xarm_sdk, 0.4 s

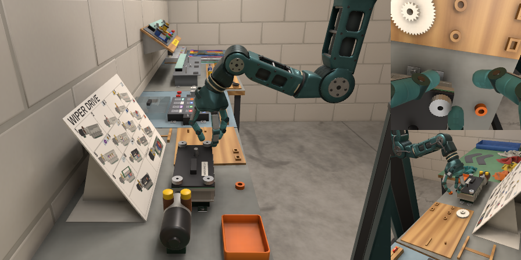R 402 105 956, -2 0 -100, -100 -5 2, 43, tips 0 -28 152, 25 15 152, -27 16 152. Base. Camera 124 873 1329, 36 -85 -39, -92 -39 -2
arm.set_servo_cartesian([402.2, 104.9, 956.1, 179.1, 0.0, -87.1])
arm.set_gripper_position(244)
arm.move_thumb(0.0, -28.5, 152.4)
arm.move_index(25.2, 14.6, 152.1)
arm.move_middle(-26.9, 15.5, 152.3)
base.move(0.0, 0.0, 0.0)

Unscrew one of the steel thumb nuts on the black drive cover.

arm.set_servo_cartesian([407.1, 128.1, 956.9, 179.5, -0.1, -126.4])
arm.set_gripper_position(227)
arm.move_thumb(0.0, -28.4, 152.4)
arm.move_index(25.9, 14.9, 151.7)
arm.move_middle(-23.5, 13.4, 151.7)
base.move(0.1, 0.0, 0.0)
